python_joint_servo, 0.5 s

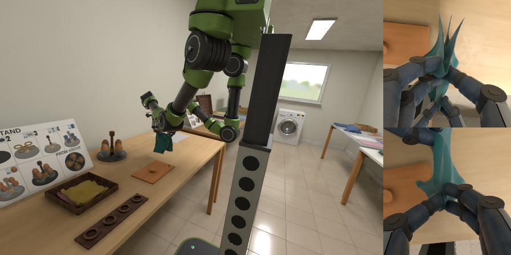R joints 3 -11 130 42 -101 101, 424 -167 1013, 24 0 -97, -7 -100 -1, 0, tips 0 -9 145, 12 3 148, -12 3 145. L joints -34 32 73 39 -90 136, 508 -167 1013, -24 0 -97, 2 -100 0, 0, tips 0 1 144, 12 -12 143, -12 -8 149. Torso joints 728. Base. Camera -152 823 1381, 38 -89 -26, -90 -42 11
right.servo_j([0.055, -0.189, 2.274, 0.725, -1.765, 1.760])
right.gripper.move(0.000)
right.move_thumb(0.000, -0.009, 0.145)
right.move_index(0.012, 0.003, 0.148)
right.move_middle(-0.012, 0.003, 0.145)
left.servo_j([-0.585, 0.567, 1.282, 0.681, -1.566, 2.365])
left.gripper.move(0.000)
left.move_thumb(0.000, 0.001, 0.144)
left.move_index(0.012, -0.012, 0.143)
left.move_middle(-0.012, -0.008, 0.149)
torso.move(0.728)
base.move(0.000, 0.000, 0.000)

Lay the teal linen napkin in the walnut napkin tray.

right.servo_j([0.057, -0.191, 2.275, 0.727, -1.766, 1.759])
right.move_thumb(0.000, 0.015, 0.131)
right.move_index(0.012, -0.019, 0.136)
right.move_middle(-0.012, -0.012, 0.137)
left.servo_j([-0.586, 0.568, 1.279, 0.680, -1.565, 2.365])
left.move_thumb(0.000, -0.019, 0.132)
left.move_index(0.012, -0.007, 0.140)
left.move_middle(-0.012, 0.019, 0.135)
base.move(0.034, 0.142, 0.006)
